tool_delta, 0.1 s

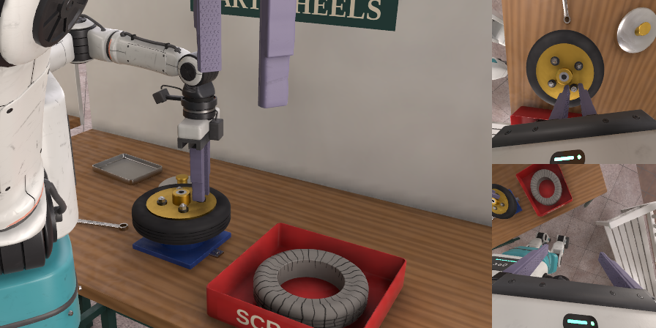R -6 128 522, 0 100 0, 44 0 -90, 128. L -88 502 1041, 0 100 0, 24 0 97, 22. Base. Camera 620, 0 39 92, 100 -1 0

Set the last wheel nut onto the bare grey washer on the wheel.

R500500500 L500500500500500500505 B500500500
